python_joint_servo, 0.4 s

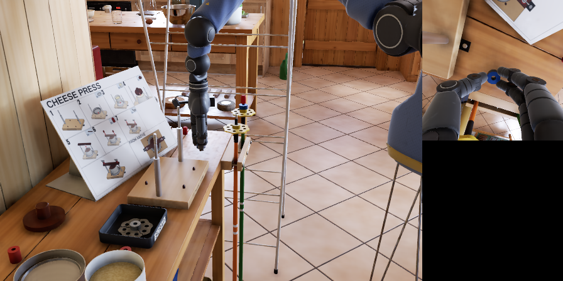R joints -7 115 -23 121 -53 7 -129, 461 -658 43, -1 0 -100, -37 -93 0, 18, tips 0 -22 176, 15 18 177, -15 19 178. Torso joints 638. Base. Camera 1031 536 630, -42 -82 -40, -89 46 -1
arm.servo_j([-0.120, 1.999, -0.393, 2.113, -0.926, 0.120, -2.247])
arm.gripper.move(0.018)
arm.move_thumb(0.000, -0.022, 0.176)
arm.move_index(0.015, 0.018, 0.177)
arm.move_middle(-0.015, 0.019, 0.178)
torso.move(0.638)
base.move(0.000, 0.000, 0.000)

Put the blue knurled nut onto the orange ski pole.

arm.servo_j([0.024, 2.133, -0.450, 2.218, -0.921, 0.219, -2.441])
arm.gripper.move(0.003)
arm.move_thumb(0.000, -0.013, 0.174)
arm.move_index(0.015, 0.013, 0.176)
arm.move_middle(-0.015, 0.012, 0.176)
